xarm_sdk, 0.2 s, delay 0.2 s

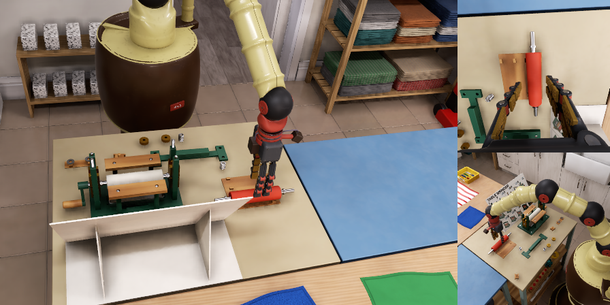R 715 -73 80, -1 0 -100, 92 -40 -1, 57. Base. Camera 1307 -782 1017, -53 51 -68, 62 78 11
arm.set_servo_cartesian([714.8, -72.5, 80.2, -179.7, 0.1, 66.6])
arm.set_gripper_position(368)
base.move(0.0, 0.0, 0.0)

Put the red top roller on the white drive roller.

arm.set_servo_cartesian([714.7, -72.7, 58.8, -179.7, 0.0, 66.6])
base.move(-0.1, 0.0, 0.0)
